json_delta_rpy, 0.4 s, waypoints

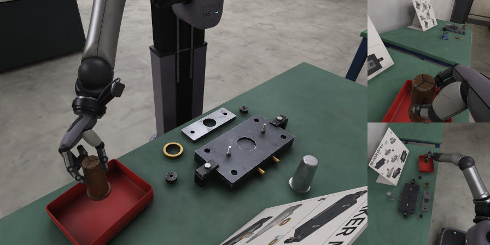R 552 -580 117, 64 11 -76, 17 -99 0, 20, tips 12 16 104, 12 59 105, 6 38 53, -9 36 47. Base. Camera 923 -602 515, -66 40 -64, 52 86 1

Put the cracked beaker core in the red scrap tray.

{"arm": {"position": {"x": -0.8, "y": 0.3, "z": -15.7}, "rotation": {"roll": -0.1, "pitch": 0.0, "yaw": 0.0}, "grip": 0.06, "thumb": {"thumb_x": 6.0, "thumb_y": 35.4, "thumb_z": -13.3}, "index": {"index_x": 6.9, "index_y": -35.1, "index_z": -16.2}, "middle": {"middle_x": 0.0, "middle_y": -0.5, "middle_z": 0.4}, "ring": {"ring_x": 0.0, "ring_y": 0.0, "ring_z": -0.1}}, "base": {"forward": -0.1, "left": 0.0, "turn_left": 0.0}}
